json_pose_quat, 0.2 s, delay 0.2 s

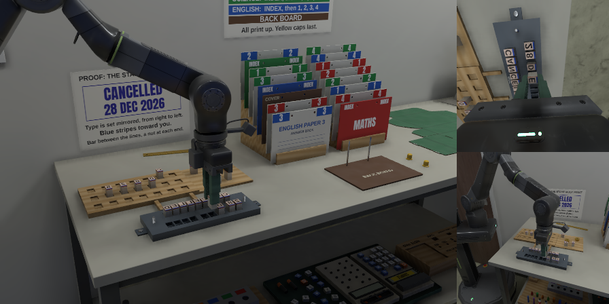R 519 -427 912, 0 0 -100, -40 -92 1, 19. Base. Camera -112 -1001 1343, 72 60 -36, 64 -77 0
{"arm": {"position": [0.519, -0.427, 0.912], "rotation": [0.003, 0.979, -0.203, -0.001], "gripper": 0.019}, "base": [0.000, 0.000, 0.000]}

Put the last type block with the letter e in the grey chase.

{"arm": {"position": [0.519, -0.427, 0.889], "gripper": 0.000}}
